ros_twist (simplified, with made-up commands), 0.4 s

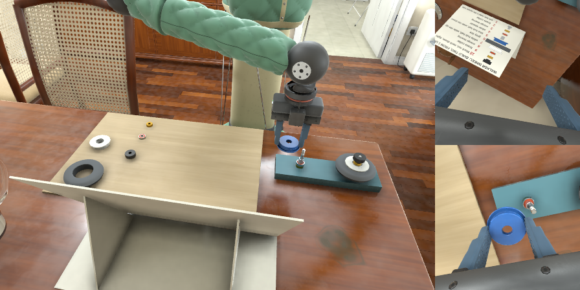R 820 22 112, -1 0 -100, 11 99 0, 49. L 935 77 512, 30 -33 -90, 5 94 -33, 110. Camera 1414 -125 578, -77 -5 -64, -7 100 1

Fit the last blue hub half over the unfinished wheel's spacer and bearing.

right_twist: {linear: {x: 0.007, y: 0.021, z: -0.002}, angular: {x: 0.00, y: -0.01, z: 0.00}}
right_gripper: {position: 0.043}
left_twist: {linear: {x: -0.001, y: 0.000, z: 0.001}, angular: {x: 0.00, y: 0.00, z: 0.00}}
left_gripper: {position: 0.110}
